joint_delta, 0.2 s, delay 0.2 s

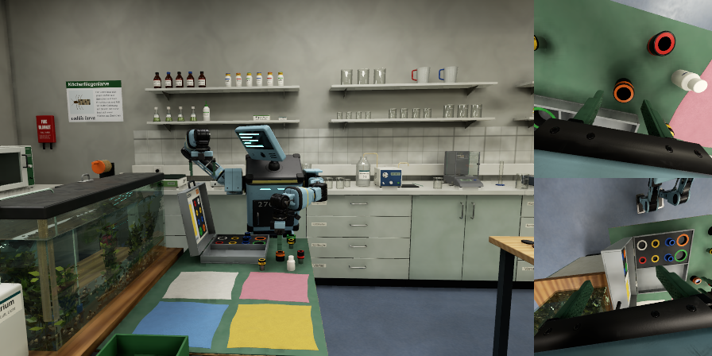R joints 48 129 15 110 -42 103 -155, 319 -400 385, 0 0 -100, 0 100 0, 110. L joints 122 -1 -92 50 92 -89 -45, 624 -6 74, 0 -1 -100, 99 -10 0, 66. Torso joints 334. Base. Camera 2184 -128 579, -99 4 -12, 4 100 -1

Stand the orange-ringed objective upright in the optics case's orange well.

R500499499501499499501500 L477494477487498530494491 T501
